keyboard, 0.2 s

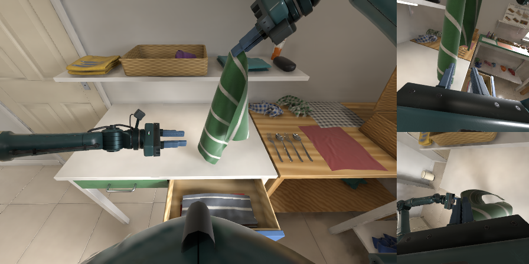R 102 97 413, -65 71 27, 71 45 54, 2. L -57 347 340, 95 21 22, 23 0 -97, 36. Base. Head 0 43. Camera 1404, 0 68 73, 100 0 0

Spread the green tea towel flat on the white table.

R> x2
